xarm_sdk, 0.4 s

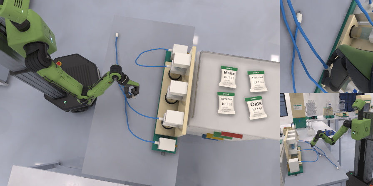R 504 -415 131, -7 -82 -57, 80 29 -52, 2, tips 17 35 106, 18 60 108, 6 45 63, -10 43 56. Base. Camera 488 -713 1533, 4 22 -97, 97 -23 -1
arm.set_servo_cartesian([504.0, -415.1, 130.9, -137.9, 39.6, 140.1])
arm.set_gripper_position(19)
arm.move_thumb(17.3, 35.2, 105.6)
arm.move_index(18.1, 59.6, 107.7)
arm.move_middle(6.3, 45.1, 62.6)
arm.move_ring(-10.0, 43.2, 55.6)
base.move(0.0, 0.0, 0.0)

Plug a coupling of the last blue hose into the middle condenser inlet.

arm.set_servo_cartesian([550.1, -415.6, 145.7, -129.3, 30.9, 157.9])
arm.set_gripper_position(0)
arm.move_thumb(20.3, 55.9, 93.4)
arm.move_index(23.1, 39.2, 93.3)
arm.move_middle(6.4, 44.9, 62.4)
arm.move_ring(-10.0, 42.7, 54.9)
